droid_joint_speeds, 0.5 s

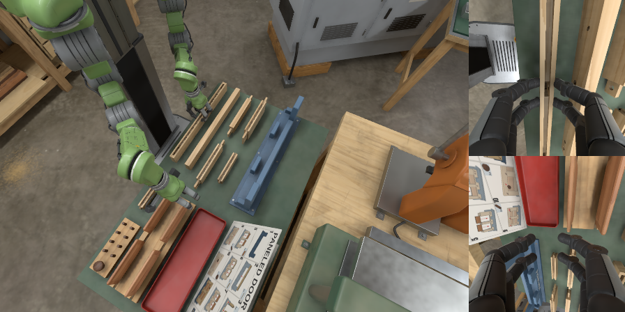R joints 33 -20 75 69 141 141 -79, 480 -381 181, 34 8 -94, -94 4 -34, 35, tips 18 -25 147, 18 26 147, -18 26 147, -18 -26 147. L joints -49 -33 43 106 117 143 -10, 290 0 48, 14 0 -99, 99 0 14, 15, tips 18 15 145, 18 -16 145, -18 -16 145, -18 15 145. Torso joints 671. Base. Camera 712 -497 972, -19 38 -91, 88 47 1

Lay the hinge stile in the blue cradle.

[0.00, 0.00, 0.00, 0.00, 0.00, 0.00, 0.00, 0.72, 0.000, 0.000, 0.000, 0.000, 0.000, 0.000, 0.000, 0.000, 0.000, 0.000, 0.000, 0.000, -0.01, -0.19, 0.45, -0.11, -0.31, 0.37, -0.32, 1.00, 0.000, 0.000, 0.000, 0.000, 0.000, 0.000, 0.000, 0.000, 0.000, 0.000, 0.000, 0.000, 0.000, 0.000, 0.000, 0.000]
